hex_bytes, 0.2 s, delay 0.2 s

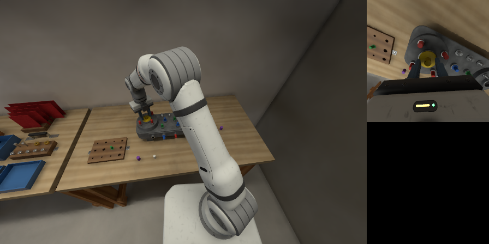R -221 560 525, 0 100 0, 79 0 62, 37. Base. Head -3 49. Camera 725, 0 76 65, 100 0 0

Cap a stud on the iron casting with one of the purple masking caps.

75F743754800800800AA5800800800800800
